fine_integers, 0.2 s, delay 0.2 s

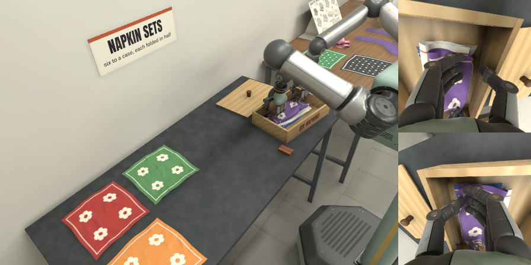R 555 -106 57, 18 0 -98, -98 0 -18, 0, tips 0 -8 144, 23 7 146, 0 10 146, -23 7 146. L 555 86 57, 18 -1 -98, 98 1 18, 28, tips 0 37 144, 23 -9 147, 0 -9 146, -23 -9 146. Base. Camera -167 1051 934, 63 -44 -64, -62 -78 -9
55493,-10562,5682,-21300,21264,-1942,0,0,-750,14375,2303,669,14591,0,964,14593,-2303,674,14580,55538,8580,5686,21127,21380,1818,2827,0,3669,14447,2303,-931,14653,0,-927,14646,-2303,-900,14629,0,0,0

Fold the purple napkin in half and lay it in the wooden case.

55498,-10561,5680,-21301,21265,-1941,2056,0,-3050,14441,2303,969,14691,0,964,14693,-2303,974,14680,55647,8598,5697,21120,21393,1813,1997,0,2702,14601,2303,-968,14667,0,-924,14651,-2303,-937,14643,6,0,-2
